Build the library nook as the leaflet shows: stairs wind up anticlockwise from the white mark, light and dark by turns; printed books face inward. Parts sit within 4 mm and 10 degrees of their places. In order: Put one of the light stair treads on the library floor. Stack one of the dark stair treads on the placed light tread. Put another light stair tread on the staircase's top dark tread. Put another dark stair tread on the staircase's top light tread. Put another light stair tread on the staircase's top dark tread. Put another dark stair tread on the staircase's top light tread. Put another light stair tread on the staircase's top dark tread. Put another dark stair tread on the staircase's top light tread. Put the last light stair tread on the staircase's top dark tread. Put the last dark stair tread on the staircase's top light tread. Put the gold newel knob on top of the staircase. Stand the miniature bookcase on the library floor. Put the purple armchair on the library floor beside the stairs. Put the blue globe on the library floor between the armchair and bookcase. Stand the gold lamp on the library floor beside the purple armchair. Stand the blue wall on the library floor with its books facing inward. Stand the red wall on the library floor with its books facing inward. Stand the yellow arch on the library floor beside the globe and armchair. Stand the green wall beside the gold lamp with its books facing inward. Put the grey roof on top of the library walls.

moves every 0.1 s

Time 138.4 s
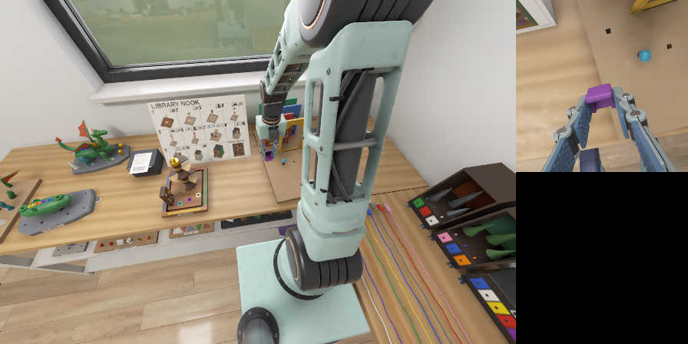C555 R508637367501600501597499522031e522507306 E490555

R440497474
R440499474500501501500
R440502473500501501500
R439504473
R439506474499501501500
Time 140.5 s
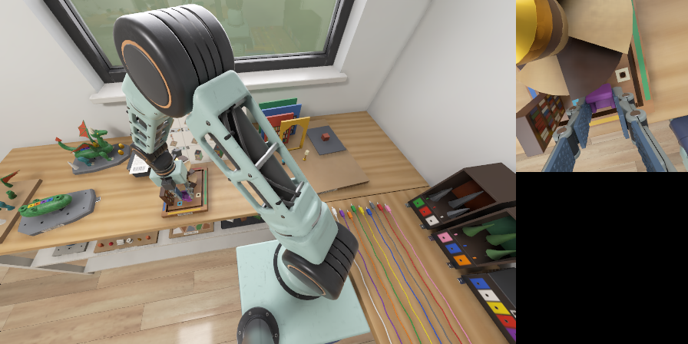C555 R426657331500600500599500516031e479523303 E490555

R500502500
R500506500
R500509500
R500509500
R500507500
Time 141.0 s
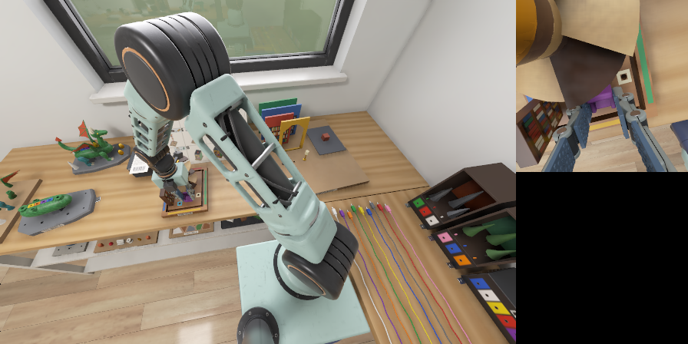C555 R426660331500600500599500516031e477524304 E490555

R500505500
hold
hold
R500501500500500500510
R500501500500500500509
hold
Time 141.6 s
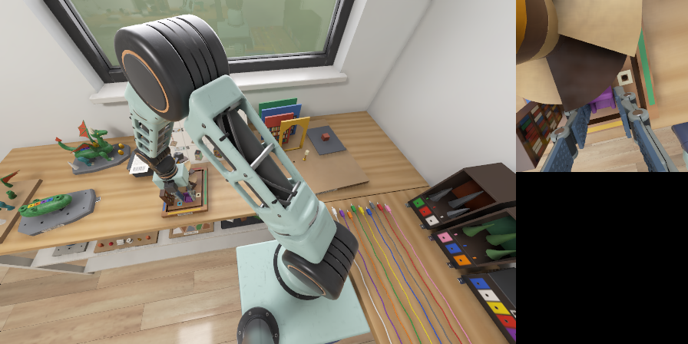C555 R426661331500600500599500516040e477525304 E490555

hold
hold
hold
R500486500
R500472500
R501462500500499500500
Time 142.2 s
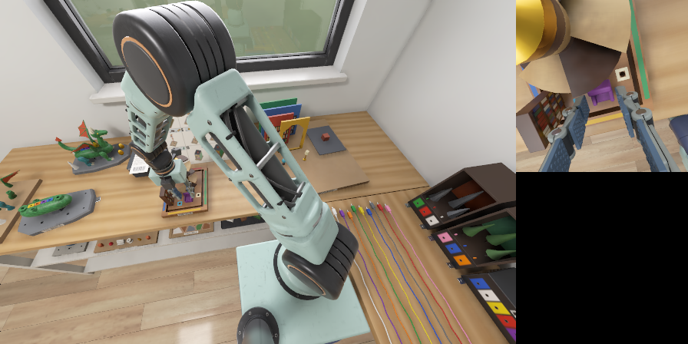C555 R426653331500600500599500517040e479522302 E490555

R504460501500497500500
R515458507500492500500
R528460514500488499500
R538468519499485499500
R543477521499482500500
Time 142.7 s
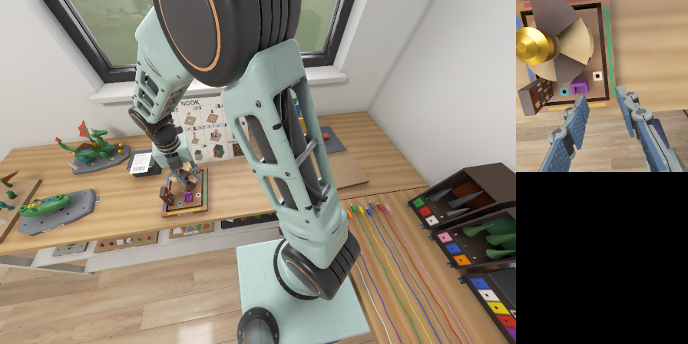C555 R439633338500600500593500536040e494511298 E490555

R546485522500481500500
R546490521500480499500
R546494521500479499500
R545496522500479499500
R545498522500478499500
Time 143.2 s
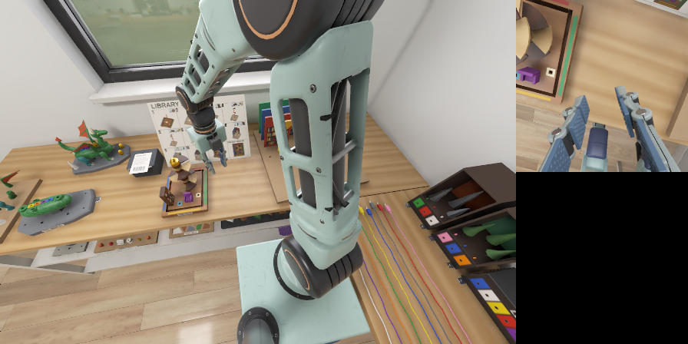C555 R464629349500600500573500569040e509506297 E490555

R545499521500478499497
R545501521500478500500
R544502521500477500500
R544504521500477499500
R544506521500478499500
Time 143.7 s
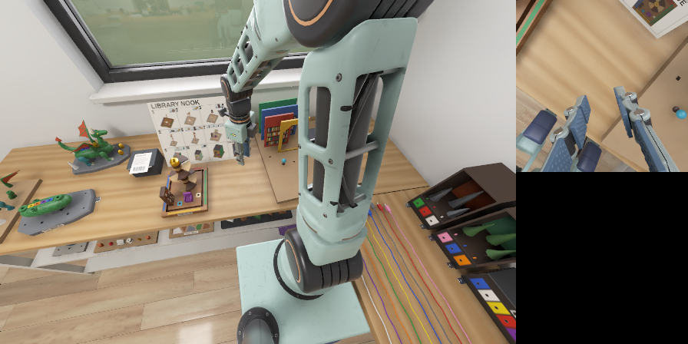C555 R488630361500600500538500592037e519505299 E490555

R544507521500478500500
R544508521500478500500
R545510521500479499500
R546512522501480499500
R546516522501481500500
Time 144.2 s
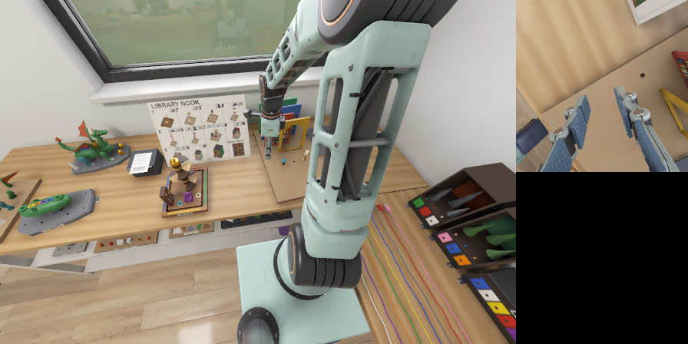C555 R513636372500600500500500600037e528508307 E490555

R546519522500482500500
R542523520500484499500
R534525516501487499500
R522522510501491499500
R511518505501495500500
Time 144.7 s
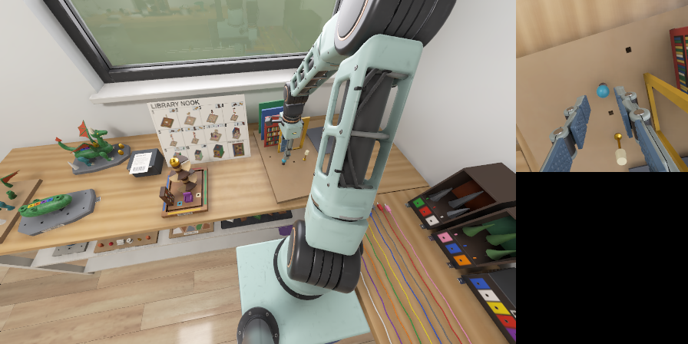C555 R531648381500600500476500597037e538516318 E490555

R504510502
hold
R499500500500500499500
R499500500
hold
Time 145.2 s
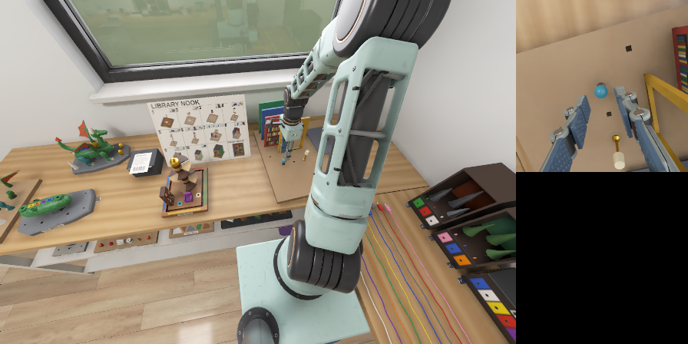C555 R531649381500600500476500597037e539517320 E490555

hold
hold
R500508499
R501516499
R501520499
R500518500
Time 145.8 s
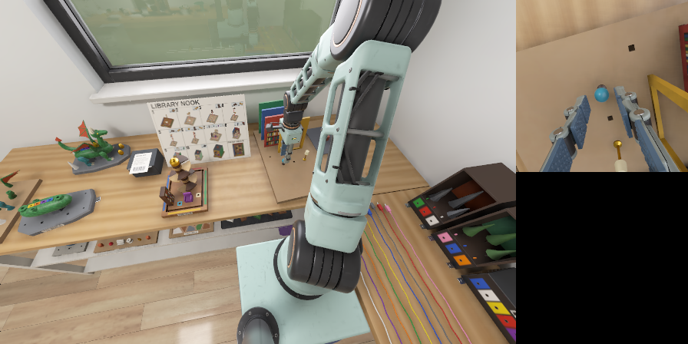C555 R531655381500600500476500597037e539519323 E490555

R499515500
R500511500
R500506500
R500502500
hold
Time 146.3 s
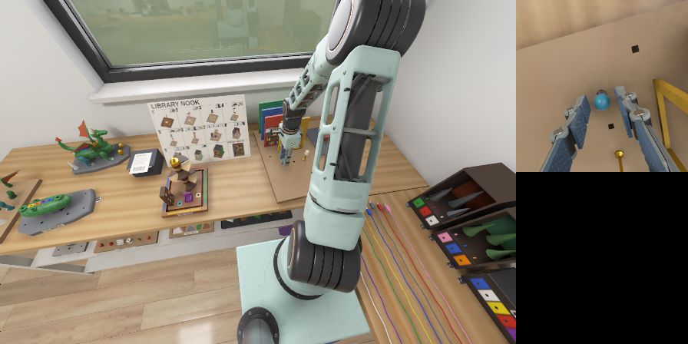C555 R531660381500600500476500597037e539522326 E490555

R500500500500500500475
hold
hold
hold
hold
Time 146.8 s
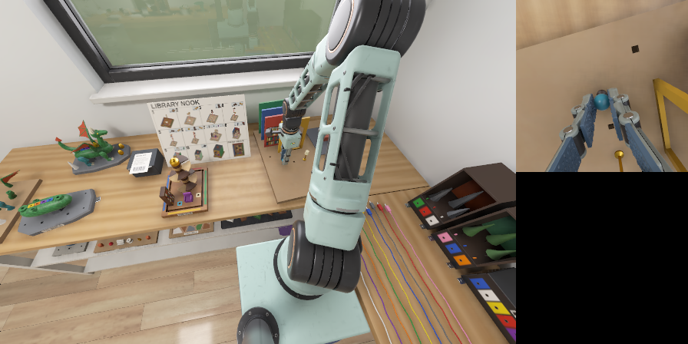C555 R531660381500600500476500597020e539522326 E490555

hold
hold
R500500500500500500490
hold
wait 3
R500491500
